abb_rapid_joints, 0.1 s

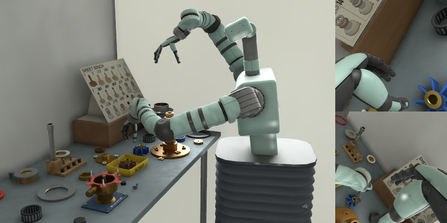R joints 147 49 -87 100 -107 104 -131, 404 0 442, 0 0 -100, 100 0 0, 81, tips 13 -10 103, 18 89 104, 3 90 105. L joints 72 26 -54 78 72 -75 47, 591 -19 71, 0 0 -100, -81 59 0, 43, tips 13 -11 104, 18 -67 105, 4 -67 105. Torso joints 241. Base. Camera 64 1647 667, 20 -95 -26, -98 -20 -1
T_ROB_R: MoveAbsJ [147.3,49.3,-86.7,100.2,-106.9,103.9,-131.1], vmax, fine, tool0;
T_ROB_R: g_MoveTo 80.6;
T_ROB_R: Set_thumb [12.6,-10.3,103.3];
T_ROB_R: Set_index [17.8,89.0,104.3];
T_ROB_R: Set_middle [3.4,89.6,105.3];
T_ROB_L: MoveAbsJ [71.9,25.8,-54.4,78.2,71.6,-75.4,47.0], vmax, fine, tool0;
T_ROB_L: g_MoveTo 43.4;
T_ROB_L: Set_thumb [12.6,-11.3,104.4];
T_ROB_L: Set_index [17.7,-67.3,105.3];
T_ROB_L: Set_middle [3.8,-67.4,105.2];
Set_torso [241.2];
Set_base [0.0,0.0,0.0];

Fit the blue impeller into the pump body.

T_ROB_L: MoveAbsJ [70.4,27.9,-53.7,81.1,76.4,-73.8,37.1], vmax, fine, tool0;
T_ROB_L: g_MoveTo 43.7;
T_ROB_L: Set_thumb [12.6,-11.1,104.4];
T_ROB_L: Set_index [17.6,-67.4,105.3];
Set_base [0.1,0.1,0.0];
